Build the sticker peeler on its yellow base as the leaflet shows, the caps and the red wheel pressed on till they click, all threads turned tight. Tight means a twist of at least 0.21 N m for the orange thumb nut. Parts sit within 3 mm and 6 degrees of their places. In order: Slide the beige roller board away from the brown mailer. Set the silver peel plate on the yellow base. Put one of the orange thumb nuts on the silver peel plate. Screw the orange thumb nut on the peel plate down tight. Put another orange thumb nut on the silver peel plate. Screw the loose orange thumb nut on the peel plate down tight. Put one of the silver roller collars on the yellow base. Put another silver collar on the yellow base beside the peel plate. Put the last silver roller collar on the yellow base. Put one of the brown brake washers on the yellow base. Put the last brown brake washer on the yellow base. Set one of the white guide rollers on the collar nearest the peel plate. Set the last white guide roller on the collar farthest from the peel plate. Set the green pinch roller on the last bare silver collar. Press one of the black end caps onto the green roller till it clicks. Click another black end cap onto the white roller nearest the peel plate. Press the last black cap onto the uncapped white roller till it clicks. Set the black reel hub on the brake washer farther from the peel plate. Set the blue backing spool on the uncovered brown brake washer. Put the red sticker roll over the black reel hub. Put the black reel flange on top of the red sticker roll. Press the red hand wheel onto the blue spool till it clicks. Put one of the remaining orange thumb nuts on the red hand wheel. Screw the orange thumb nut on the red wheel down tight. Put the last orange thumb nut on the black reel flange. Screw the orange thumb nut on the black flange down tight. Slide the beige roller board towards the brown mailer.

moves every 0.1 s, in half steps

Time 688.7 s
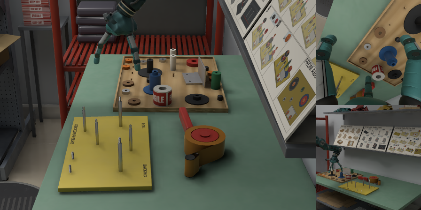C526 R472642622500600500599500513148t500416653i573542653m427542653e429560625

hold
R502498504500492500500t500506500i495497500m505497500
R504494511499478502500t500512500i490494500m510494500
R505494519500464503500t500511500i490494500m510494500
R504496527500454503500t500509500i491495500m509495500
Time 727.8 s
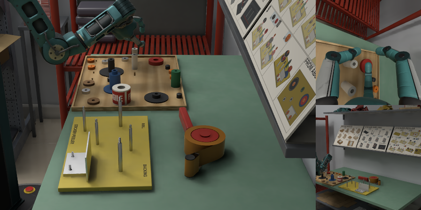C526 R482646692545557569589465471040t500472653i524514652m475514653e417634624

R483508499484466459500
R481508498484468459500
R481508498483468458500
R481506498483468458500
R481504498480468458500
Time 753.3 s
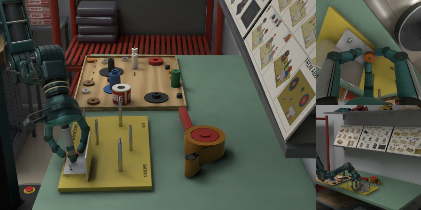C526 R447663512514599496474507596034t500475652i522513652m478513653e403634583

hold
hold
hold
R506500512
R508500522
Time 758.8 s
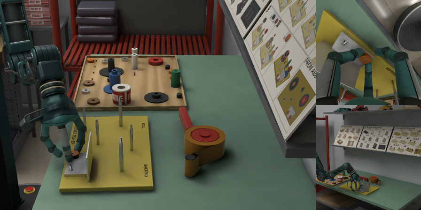C526 R444664512514599497474507596034t500476652i522513652m477514653e402634583

R519498487499492504500
R510500500501486511500
R504500508501484514500m504498499
R503500513503484513500
R501500511502488507500
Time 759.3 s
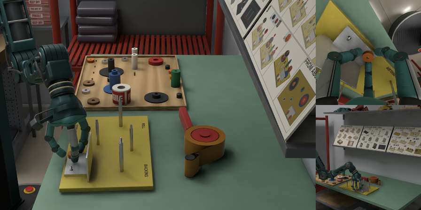C526 R447663512506600499462503592033t500475652i522513652m479512652e405632580

hold
Rm499500500
hold
Rt500503500i498499500m502499500
Rt500505500i496498500m504498500
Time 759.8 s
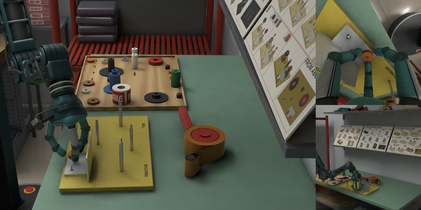C526 R447663512505600500461502592031t500476653i521512652m479512652e405632580

Rt500505500
Rt500500499i496498500m504498500
Rt500499499i496498500m504498500
Ri496498500m500500499
Ri496498500m499500500
Rt500513495i485492492m516491492
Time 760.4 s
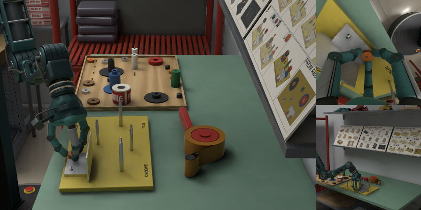C526 R447663512505600500461502592025t500476652i516509653m482510652e405632580

Rt500523489i474485482m528484482
Rt500521490i476486483
R501500498499502502500t500523488i473484480m529483480
R503500497500510500500t500526486i470482476m532481476
R504500498500520500500t500529483i467481472m535479472
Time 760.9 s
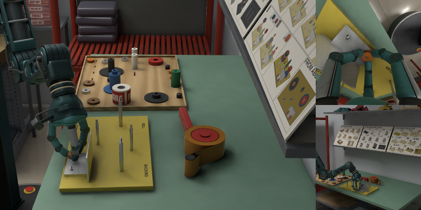C526 R447663512505600500465502593021t500479652i514508652m484509652e405632580

R504498498500526500500t500531480i464479467m538478467
R504498498500528500500
R505498497498530499500t500531481
R507498498498530499500
R507498498498520499500
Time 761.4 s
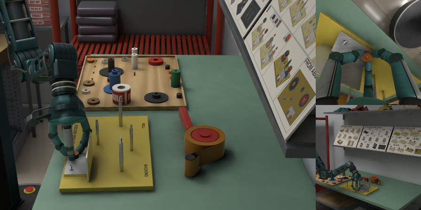C526 R446663512504600498485502599021t500480651i514508652m483510652e407632581

hold
R508500496500506497500
hold
Rt500523487i471484477m532481477
Rt500508497i489494494m512493495
Rt500499500i501500500m500500501
Rt500499500i501501500m499500500
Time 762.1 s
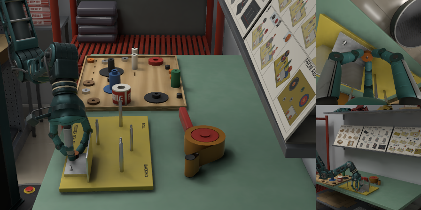C526 R447663512504600498487502599024t500478651i516509652m482511653e408632580

Rt500498500i501501500m499501500
Ri501500499m498501499
Rt500494500i505503499m494503500
Ri508504499m493504500
Rt500496501i508505500m495503501
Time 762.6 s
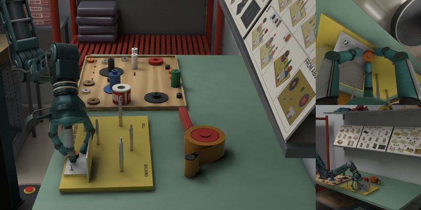C526 R448663512505600498488502599036t500473651i521512652m477513652e408632580

Ri504502501
R499500502500498500500m498501501
R499500502500490500500m498501500
R500500500500480500500
R500500500500474500500
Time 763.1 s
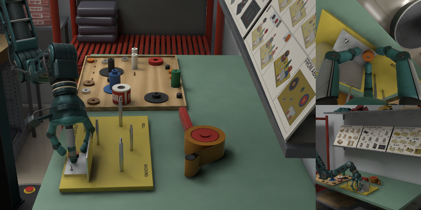C526 R447663512505600499479502598042t500472652i525515653m474515652e407632580

R500500500500472500500
R500500500500472500500m501499500
R500500500500474500500
R501500498500484500500
hold
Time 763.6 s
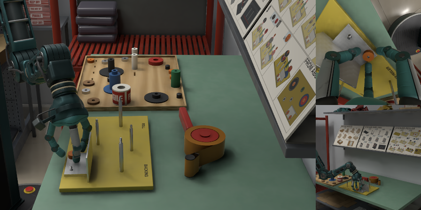C526 R448663512505600499460502592041t500472652i525515653m475515652e406632580

R500500500t500499500
hold
Rt500503500i497498500m502499500
Rt500505500i495497500m504498500
hold
Rt500505500i495497500m504498500
Rt500505500i495497500m504498500
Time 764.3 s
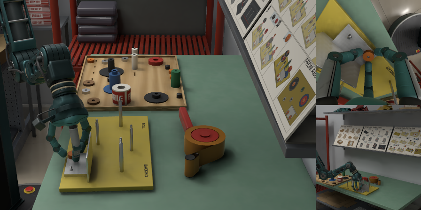C526 R447663512505600499461502592033t500476652i521512653m478513652e406632580

Rt500505500i495497500m504498500
Rt500505500i495497500m504498500
Rt500499500i499500499m504498500
Rt500502499i497498498m501499499
Rt500514493i481489489m516491491
Rt500526485i468481477m529483479
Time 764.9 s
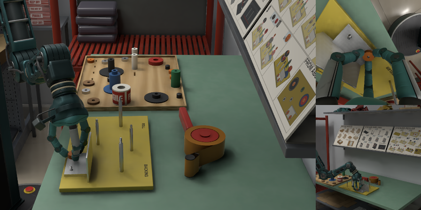C526 R447663512505600499461502592023t500480652i517510653m483510652e406632580

Rt500530482i464479471m534481474
Ri465479472
R500498500500510500500t500531481i462478468m536479471
R500498500500522500500t500532480i461477466m537479469
R500498500500528500500
R502498501501528498500
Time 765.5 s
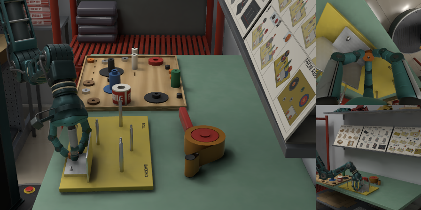C526 R447663512504600499471502596021t500482651i516509652m483510651e406632580

R502498501500528497500
R500500503500528497500
R500500503500522497500
R500500503501512498500
Ri460477464m539478467
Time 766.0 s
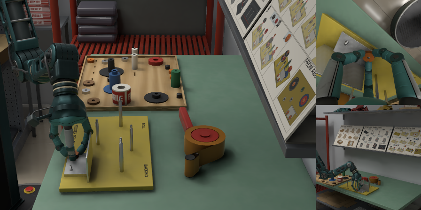C526 R447663511504600498486503599021t500483651i516510653m482510652e408632580

hold
Rt500524486i467481476m531482478
Rt500509496i488493494m512493494
Rt500499500i501500500m500500501
Rt500499500m499501500
Rt500499500i501501500m498501500
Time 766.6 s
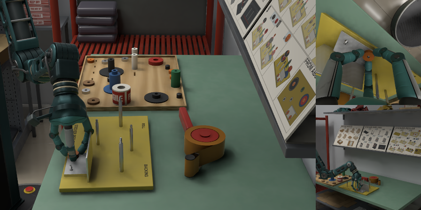C526 R447663512505600498487503599026t500480652i518511653m482511652e408632580

R500500500t500499499i502501499m498501499
Rt500497499i505503499m496502500
Rt500495499
Rt500496501i503502500
hold
R500500500i499500500
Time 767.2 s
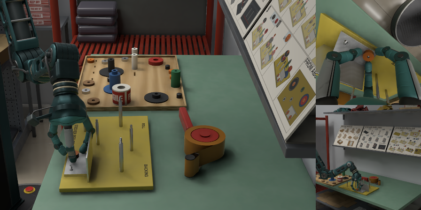C526 R447663512505600498488502599035t500474652i523513652m478513652e408632580

R500500500500490500500
R500500500500478500500
R500500500500474500500
R500500500500472500500
R500500500500472500500
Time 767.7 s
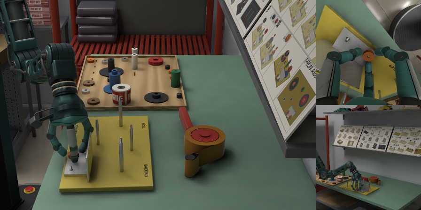C526 R448663512505600499472502596035t500474652i522513652m478513652e406632580

R500500500500474500500
R500500500500484500500
hold
hold
Rt500503500i498499500m502499500
Rt500505500i496498500m504498500
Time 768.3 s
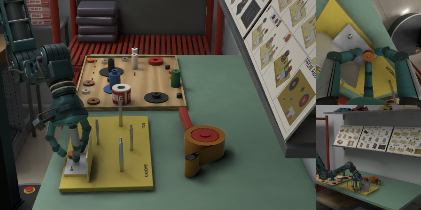C526 R447663512505600500460502592035t500474652i522513652m478513652e406632580

Rt500505500
Rt500505500i496498500m504498500
Rt500505500i496498500m504498500
Rt500500499i496498500m504498500
Rt500507497i492495496m508496496
R500502500t500520489i477487485m523487485
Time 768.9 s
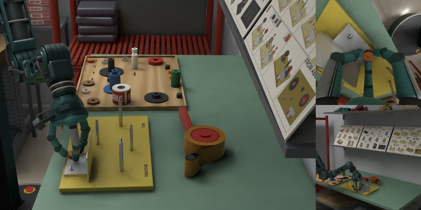C526 R447663512505600499460502592024t500480652i517510653m483510653e406632580

Rt500531481i465480471m535480472
Rt500533478i462478467m537478467
R500498500500502500500t500532479m537479468
R500498500500510500500
R500498500500520500500
